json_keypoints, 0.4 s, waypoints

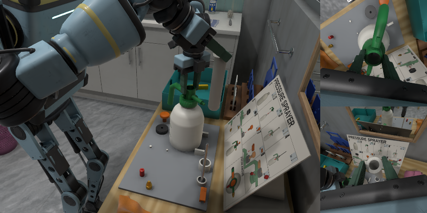R 621 -142 445, 68 39 -62, 50 -87 1, 40. L 532 20 249, 0 0 -100, 65 76 0, 41. Base. Camera 640 -708 651, -23 80 -55, 96 29 1
{"right": {"points": [538.8, -188.6, 519.6, 605.7, -116.3, 444.9, 635.4, -168.1, 445.2]}, "left": {"points": [532.5, 19.8, 368.7, 551.8, 43.1, 248.6, 512.2, -3.4, 248.8]}, "base": [0.0, 0.0, 0.000]}

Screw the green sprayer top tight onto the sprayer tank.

{"right": {"points": [539.7, -188.7, 519.2, 609.8, -122.0, 444.5, 633.0, -162.5, 444.8]}, "left": {"points": [532.4, 19.7, 365.7, 558.8, 45.4, 245.6, 505.2, -5.7, 245.8]}, "base": [-0.1, 0.1, 0.000]}
